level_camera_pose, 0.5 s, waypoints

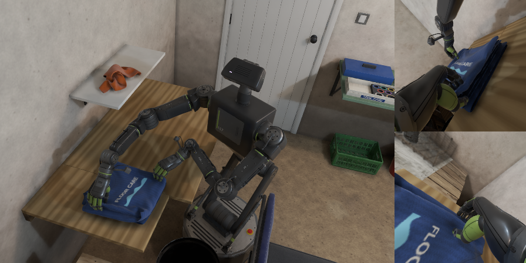R -346 1258 921, -3 99 -11, -31 -11 -94, 33, tips 15 23 124, 21 71 125, 4 70 125, -13 69 121, -28 72 109. L -100 1260 1112, -33 92 -21, 77 39 51, 33, tips 15 -23 124, 21 -72 125, 4 -71 125, -12 -68 122, -28 -72 110. Base. Camera 1327, 5 65 76, 100 -7 0
R413815480497599489469489406033t500500500i500500500m500500500r500500500l500500500 L475815528467592479577539551033t500500500i500500500m500500500r500500500l500500500 B500500500

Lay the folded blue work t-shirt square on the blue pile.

R413814479497599489469489406032t500501500r500502500l500501500 L476815529468592478577539551033t500501500i500501500r500497500
